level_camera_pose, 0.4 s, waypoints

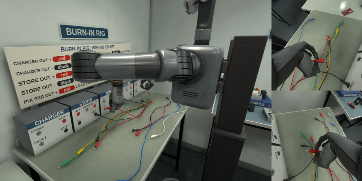R 64 361 1063, -47 87 13, 88 45 15, 0, tips 17 34 107, 25 56 108, 6 45 63, -14 43 56. L -140 369 741, -38 88 29, -41 -45 79, 0, tips 15 -35 107, 25 -56 109, 6 -46 63, -14 -43 56. Base. Camera 495, 0 33 94, 100 0 0
R516590516453587513588545515000t500500500i500500500m500500500r500500500 L465592435462588529459455579000t500500500i500500500m500500500r500500500 B500500500

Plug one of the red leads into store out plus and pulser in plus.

R507592510446584497579552532000t501507497i499493496 L462595441472584546482448584000t503493497i499508496r500501501
